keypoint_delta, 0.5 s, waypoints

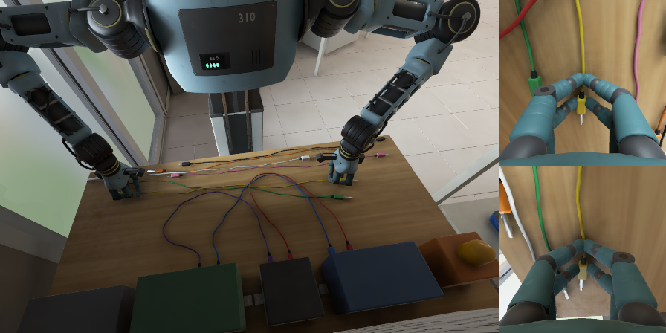R -424 656 382, -1 100 0, 3 0 -100, 0, tips 19 -3 131, 19 7 132, -19 12 131, -19 -11 130. L 270 655 420, 1 100 0, 3 0 100, 0, tips 19 5 131, 19 -5 132, -19 -13 130, -19 10 130. Base. Camera 674, -3 81 59, 100 4 0

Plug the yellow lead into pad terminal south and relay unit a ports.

R496456537497495530499501522t500528480i500460468m500462473r500537474 L494465557491484565493496567t500472480i500542466m500538474r500464473 B500500500
